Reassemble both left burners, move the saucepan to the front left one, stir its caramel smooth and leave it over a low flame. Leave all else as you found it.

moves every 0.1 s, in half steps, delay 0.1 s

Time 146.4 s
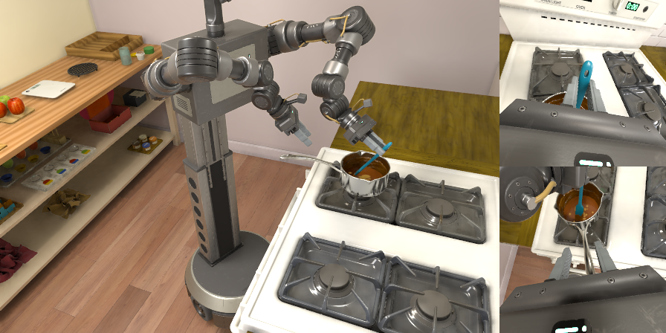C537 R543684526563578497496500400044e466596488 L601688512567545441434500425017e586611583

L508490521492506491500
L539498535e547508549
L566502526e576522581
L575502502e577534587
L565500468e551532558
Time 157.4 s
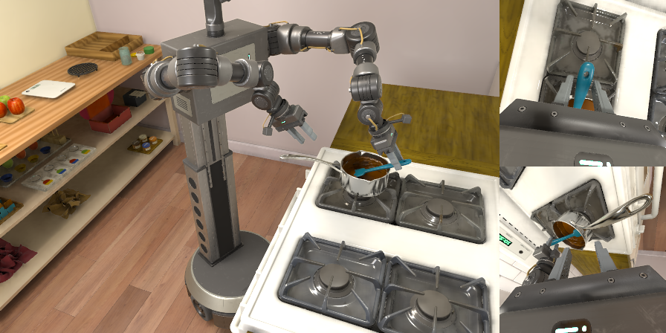C537 R543684526563578497435554553044e466600485 L618706517549584478460500408035e594625587

R498500501550560498500 L465442516e490442506
R498500501550562498500 L457428518e480420505
R498500501550562498500 L459432517e477422504
R498498501549562497500 L469450514e479438503
R499500503552562497500 L485476509
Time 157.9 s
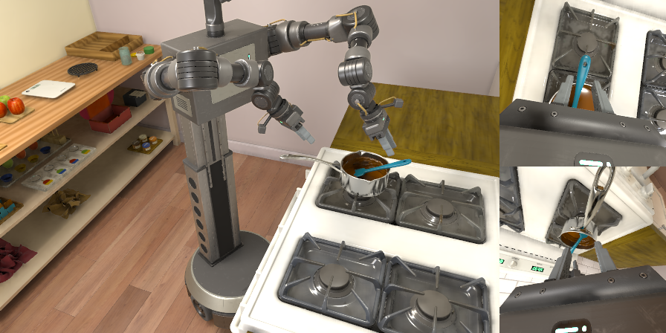C537 R543684526563578497472526593044e466601484 L610693520550584478460500408035e591612589

R502500499547558498500e499500498 L497490502
R502500499532538499500
R502500499 L502500499
hold
R498500501500500500500
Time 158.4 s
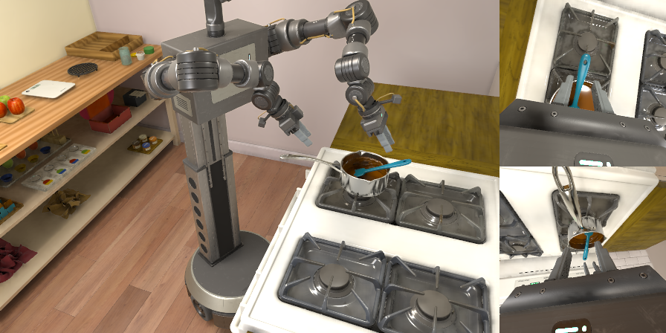C537 R544684526563578498504500600044e466601484 L609691521549584478460500408035e590608589

hold
hold
B497500503
B487500513
B472499527
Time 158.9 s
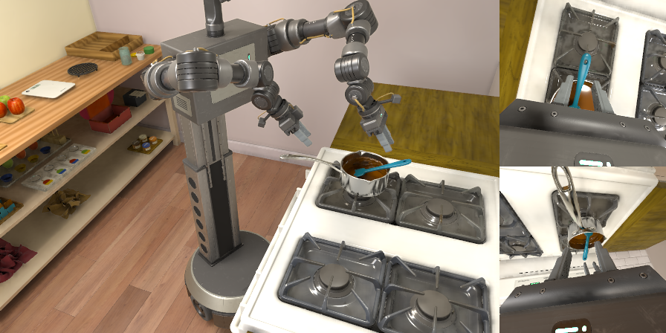C537 R543684527563578498504500600044e466601484 L609691522549584478460500408035e589608589

R497496511 L497494511 B458498541
L493490520 B447498551
B439497557
R488492517 B436497561
L490494506499498498500 B436496561
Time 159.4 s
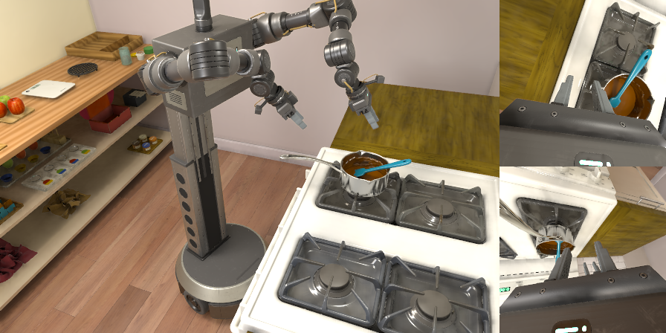C537 R540684560562578508487500599044e470601502 L605691565552584487476500403035e577607624

B440497556
B449498548
L509508485 B462499536
B476499524
R505504495
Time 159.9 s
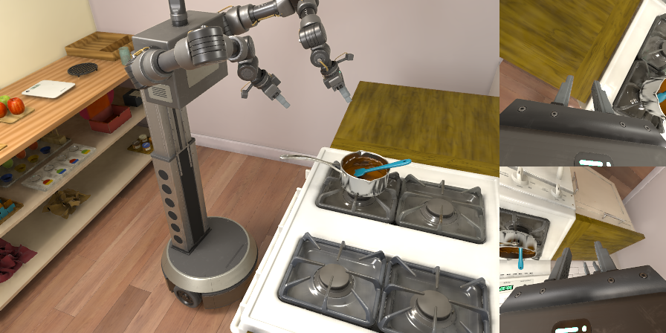C537 R528683592560577519470500596044e470601525 L591691609554584496494499400035e552608665

R503502495 L503502493
R502502491
hold
L500500500500502500500
hold
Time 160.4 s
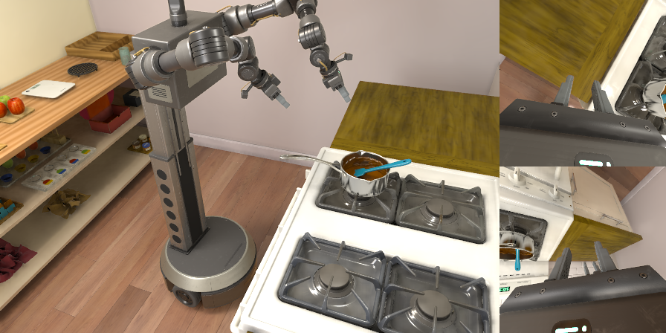C537 R528684592560578519470500595044e470601527 L592691610554584497495500400035e550608667

hold
hold
hold
hold
hold
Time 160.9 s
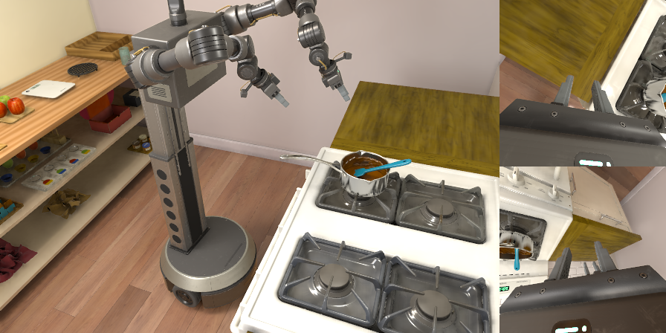C537 R528683594560578519469500595044e470601527 L591691611554584496494499400035e550608668

R504508499503500493500
R508520501503502485500
R515536495507502474500
R521546492510504466500
R524552487511504461500
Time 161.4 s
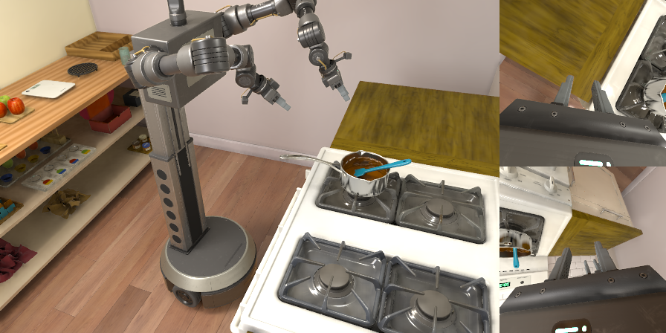C537 R530688593569570521470500595044e471608524 L591691611554584496494499400035e550608668

R522554488511506461500
R518550488510506464500
R515544491508506468500e433704445
R515540493507506470500e422704466
R515542491507508470500e422700494
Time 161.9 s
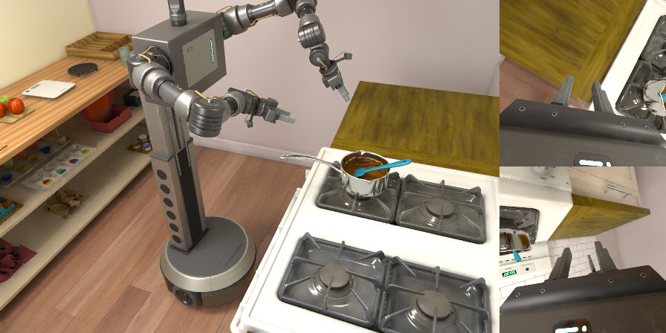C537 R535700591586546522474501597044e464648510 L591691611554584496494500400035e550608668

R516546487507508470500e426690520
R517554485506512468500e437672542
R521564484506516464500
R520580486506522464500
R517592485504526465500
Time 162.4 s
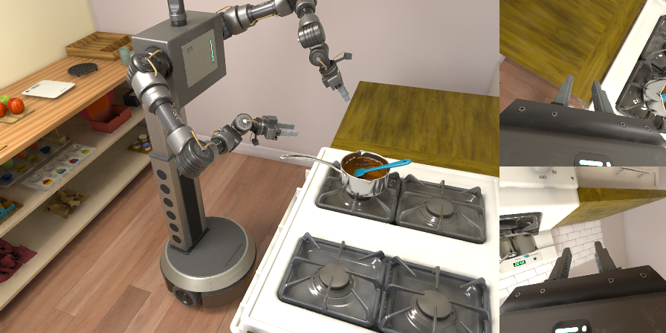C537 R539714588596524516484501599044e449689515 L591691611554584496494500400035e550608668

R514598485502530469500e473612605
R510602486500534476500e480598613
R506606489501538482500e487588625
R504608491500540488500e479584638
R502604491500542490500e469578652
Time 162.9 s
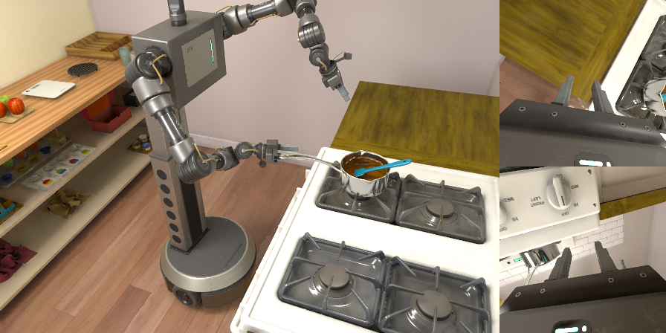C537 R541739584599505490510500599044e442715538 L591691611554584496494500400035e550608668

R501598492499540492500e468566658
R499586492499534494500
R499562494499524496500
R502538498500516498500
R502518498
